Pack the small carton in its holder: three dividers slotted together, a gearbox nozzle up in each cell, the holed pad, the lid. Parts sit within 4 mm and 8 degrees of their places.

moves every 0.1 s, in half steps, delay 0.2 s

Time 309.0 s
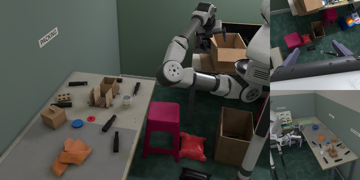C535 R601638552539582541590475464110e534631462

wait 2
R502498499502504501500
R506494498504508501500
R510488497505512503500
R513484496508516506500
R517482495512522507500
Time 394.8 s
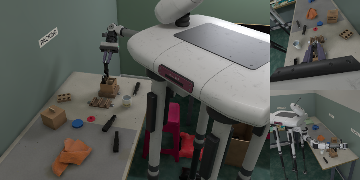C535 R454684577482556419403501522016e537648569

R501556502
R499562503
R498560501
R500550500
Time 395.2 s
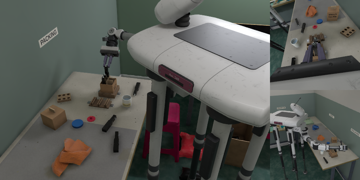C535 R455692577482556419402501522016e537652569

R500534500e500510500
R500518500
R500508500
hold
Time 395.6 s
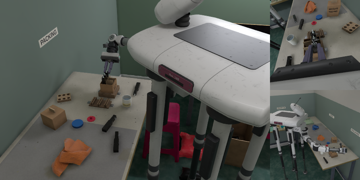C535 R455701577482556419402501522016e537657569

hold
R500502500499500498510
R499502498499500498506
hold
hold
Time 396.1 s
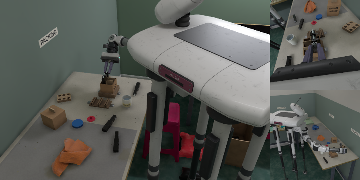C535 R455702577482556419402501522016e536657569

hold
R500500500
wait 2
R503480505
R506460506501502502500
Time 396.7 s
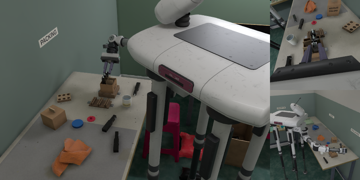C535 R455702577483556419402502522022e536657569

R512446488503502501500
R518444464502502499516
R522452436502504499500e567462490
R527466414502504499500e580464485
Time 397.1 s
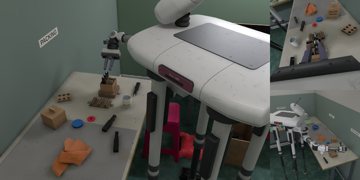C535 R457692574481557420403501523022e542653569

R533480399502504499500e585490482
R532488394503504501500e585518479
R532494394e577514477
R531498395500504500500
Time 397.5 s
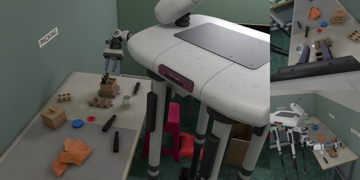C535 R462687557479558421403501526038e554648566

R530504394502504499500
R530508398502504499500
R527514414502504499500e547494477
R520516432503504501500
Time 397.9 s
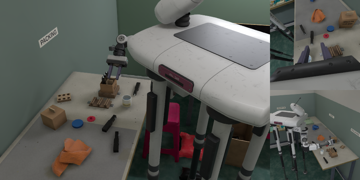C535 R468686535477560423404500529038e569650561

R510510462
R503504486500502500500
hold
hold
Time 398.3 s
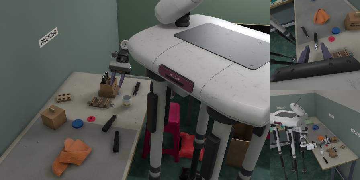C535 R472688523475561425405500531038e577649557

B499500501
B495497509
B488493524
R502498499 B479487541
B471482555
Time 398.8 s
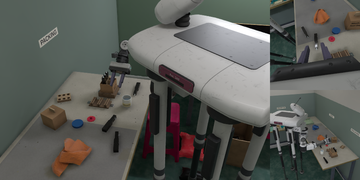C535 R472688522476561424405500531038e576649557

B467479563
B465478567
B467479565
B470481558
